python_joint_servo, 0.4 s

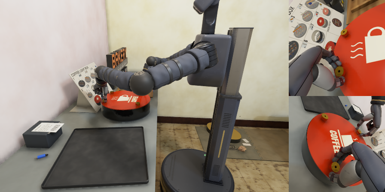R joints 56 36 -70 120 55 -66 16, 427 -10 103, 1 0 -100, 48 88 1, 27, tips 16 26 124, 24 66 125, 7 68 125, -10 43 56, -22 42 51. L joints 69 45 -75 83 88 -52 -20, 617 183 104, 1 -1 -100, -61 79 -2, 29, tips 15 -25 124, 24 -68 125, 7 -68 125, -10 -41 59, -22 -41 53. Torso joints 651. Base. Camera 134 1036 504, 24 -90 -37, -97 -26 0
right.servo_j([0.969, 0.621, -1.216, 2.103, 0.955, -1.161, 0.287])
right.gripper.move(0.027)
right.move_thumb(0.016, 0.026, 0.124)
right.move_index(0.024, 0.066, 0.125)
right.move_middle(0.007, 0.068, 0.125)
right.move_ring(-0.010, 0.043, 0.056)
right.move_little(-0.022, 0.042, 0.051)
left.servo_j([1.213, 0.789, -1.309, 1.451, 1.543, -0.915, -0.357])
left.gripper.move(0.029)
left.move_thumb(0.015, -0.025, 0.124)
left.move_index(0.024, -0.068, 0.125)
left.move_middle(0.007, -0.068, 0.125)
left.move_ring(-0.010, -0.041, 0.059)
left.move_little(-0.022, -0.041, 0.053)
torso.move(0.651)
base.move(0.000, 0.000, 0.000)

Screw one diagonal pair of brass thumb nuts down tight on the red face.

right.servo_j([1.090, 0.578, -1.266, 1.843, 1.568, -1.153, -0.635])
right.move_index(0.024, 0.067, 0.125)
right.move_ring(-0.010, 0.041, 0.059)
right.move_little(-0.022, 0.040, 0.054)
left.servo_j([1.024, 0.750, -1.098, 1.688, 0.811, -1.141, 0.648])
left.move_middle(0.007, -0.069, 0.125)
left.move_ring(-0.010, -0.041, 0.065)
left.move_little(-0.022, -0.040, 0.058)
